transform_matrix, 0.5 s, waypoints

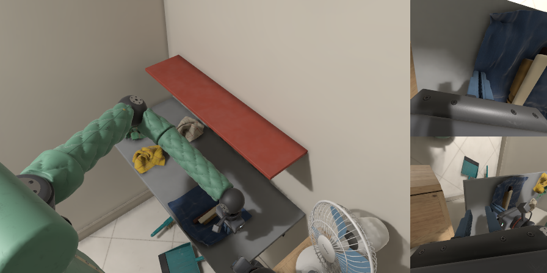R 531 -69 124, 14 55 -83, -31 82 49, 30. L 621 103 14, -1 0 -100, -6 100 0, 4. Base. Camera 208 -330 1164, 39 57 -72, 82 -57 0
right matrix: -0.941 -0.309 0.140 0.531 -0.187 0.817 0.546 -0.069 -0.282 0.487 -0.826 0.124; gripper: 0.030
left matrix: -0.998 -0.057 -0.010 0.621 -0.057 0.998 -0.003 0.103 0.010 -0.003 -1.000 0.014; gripper: 0.004
base: 0.000 0.000 0.000

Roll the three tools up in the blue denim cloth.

right matrix: -0.941 -0.309 0.140 0.531 -0.187 0.817 0.546 -0.068 -0.283 0.487 -0.826 0.124; gripper: 0.031
left matrix: -0.998 -0.057 -0.008 0.620 -0.057 0.998 -0.003 0.104 0.008 -0.002 -1.000 0.011; gripper: 0.008
